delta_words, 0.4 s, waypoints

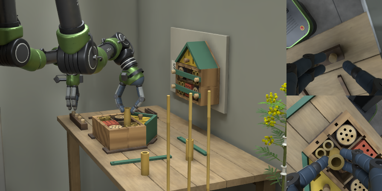R -56 420 1658, -12 97 -19, -96 -6 26, 17, tips 0 -16 145, 12 18 146, -12 18 146. L -306 492 2009, -1 100 -9, 13 9 99, 27, tips 0 23 145, 12 -22 147, -12 -22 147. Base. Camera 555, 0 22 98, 100 1 0

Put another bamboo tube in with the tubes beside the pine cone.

R down 4 tipaway 0 close 15t500508498i500493498m500493498 L close 1t500501500i500500500m500500500 B500500500
